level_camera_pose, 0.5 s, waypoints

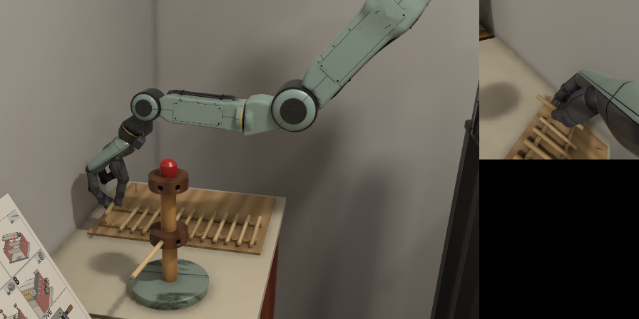R -294 615 1274, 12 99 2, -99 12 5, 4, tips 20 43 148, 31 66 150, 9 66 150, -13 51 67. Camera 712, 1 36 93, 100 -3 0
R427654569512599502401512505004t500500500i500500500m500500500r500500500

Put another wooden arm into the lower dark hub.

R437635524522597511406525475000t502519494i498492497m499491496r500499500
